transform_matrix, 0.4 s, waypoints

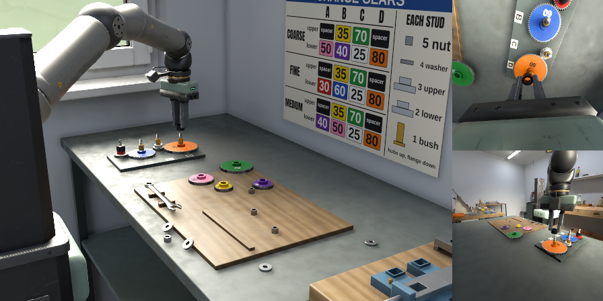R 493 -536 97, -1 1 -100, 95 32 0, 21. Base. Camera -875 54 506, 84 -45 -32, -48 -88 -1
matrix: -0.325 0.946 -0.006 0.493 0.946 0.325 0.006 -0.536 0.008 -0.003 -1.000 0.097; gripper: 0.021
base: 0.000 0.000 0.000

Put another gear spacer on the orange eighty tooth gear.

matrix: -0.326 0.945 0.000 0.502 0.945 0.326 0.003 -0.539 0.003 0.000 -1.000 0.094; gripper: 0.000
